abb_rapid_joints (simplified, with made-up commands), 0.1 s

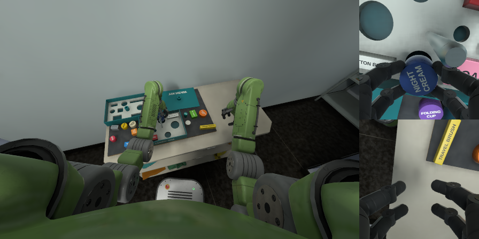R joints 8 -18 83 51 116 151 78, 490 -263 186, 3 -3 -100, 86 51 0, 33, tips 18 -25 147, 18 24 146, -18 25 146, -18 -24 146. L joints -4 13 26 73 122 145 64, 547 168 91, 0 0 -100, -47 88 0, 34, tips 19 24 147, 18 -26 147, -18 -25 147, -18 24 146. Torso joints 753. Base. Camera 102 4 785, 52 4 -85, 7 -100 0
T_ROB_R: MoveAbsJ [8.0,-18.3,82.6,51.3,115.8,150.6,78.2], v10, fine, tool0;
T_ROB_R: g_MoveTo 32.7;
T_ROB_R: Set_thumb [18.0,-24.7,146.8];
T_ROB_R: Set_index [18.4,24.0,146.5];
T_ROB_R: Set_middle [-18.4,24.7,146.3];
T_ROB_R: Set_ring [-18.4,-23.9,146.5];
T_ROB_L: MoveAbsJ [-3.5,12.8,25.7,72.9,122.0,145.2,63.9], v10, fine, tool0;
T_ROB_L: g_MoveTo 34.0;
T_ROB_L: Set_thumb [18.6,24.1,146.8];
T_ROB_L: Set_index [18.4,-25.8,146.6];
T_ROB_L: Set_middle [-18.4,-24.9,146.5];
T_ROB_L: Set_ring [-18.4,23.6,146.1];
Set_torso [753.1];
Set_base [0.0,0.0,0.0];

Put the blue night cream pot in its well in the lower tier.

T_ROB_R: MoveAbsJ [1.1,-11.1,73.4,52.9,118.0,146.1,84.8], v400, fine, tool0;
T_ROB_R: g_MoveTo 33.3;
T_ROB_R: Set_thumb [18.0,-24.8,146.9];
T_ROB_R: Set_index [18.4,24.7,146.7];
T_ROB_R: Set_middle [-18.4,25.6,146.4];
T_ROB_R: Set_ring [-18.4,-24.5,146.6];
T_ROB_L: MoveAbsJ [-3.7,12.9,23.3,73.9,124.7,141.6,66.3], v100, fine, tool0;
T_ROB_L: g_MoveTo 19.2;
T_ROB_L: Set_thumb [17.9,11.1,142.8];
T_ROB_L: Set_index [20.4,-7.8,140.6];
T_ROB_L: Set_middle [-16.4,-7.9,141.5];
T_ROB_L: Set_ring [-16.4,7.7,140.8];
